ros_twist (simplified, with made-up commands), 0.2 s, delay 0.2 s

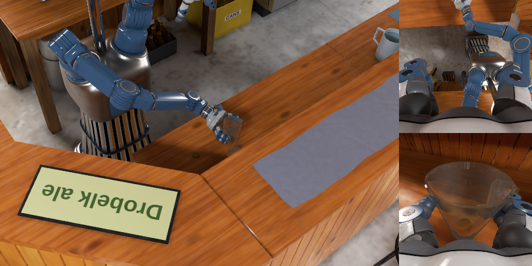R 642 240 78, 92 33 -21, 34 -94 0, 92, tips 0 -58 116, 15 56 118, -15 56 118. L 396 209 566, 0 0 -100, 0 -100 0, 115, tips 0 72 116, 15 -71 117, -15 -71 117. Camera 1545 -707 1755, -46 39 -80, 61 79 4

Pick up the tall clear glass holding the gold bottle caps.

right_twist: {linear: {x: 0.000, y: 0.000, z: 0.000}, angular: {x: 0.00, y: 0.00, z: 0.00}}
right_gripper: {position: 0.059}
right_thumb: {thumb_x: 0.000, thumb_y: 0.031, thumb_z: 0.000}
right_index: {index_x: 0.000, index_y: -0.036, index_z: 0.000}
right_middle: {middle_x: 0.000, middle_y: -0.036, middle_z: 0.000}
left_twist: {linear: {x: 0.000, y: 0.000, z: 0.000}, angular: {x: 0.00, y: 0.00, z: 0.00}}
left_gripper: {position: 0.115}
left_thumb: {thumb_x: 0.000, thumb_y: 0.000, thumb_z: 0.000}
left_index: {index_x: 0.000, index_y: 0.000, index_z: 0.000}
left_middle: {middle_x: 0.000, middle_y: 0.000, middle_z: 0.000}
